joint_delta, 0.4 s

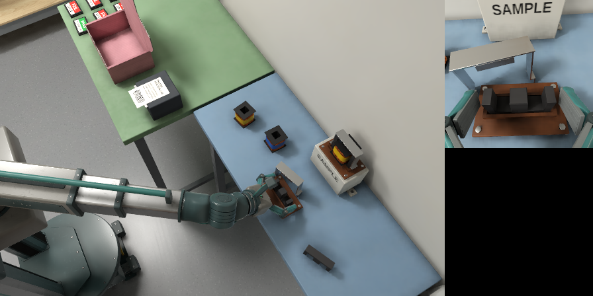R joints 36 85 89 121 48 -42 121, 787 -389 32, 86 -1 -52, -1 -100 0, 96. Torso joints 573. Camera 477 -678 1060, 20 43 -88, 87 -49 -4

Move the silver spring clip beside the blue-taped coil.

R501550499499468459543500
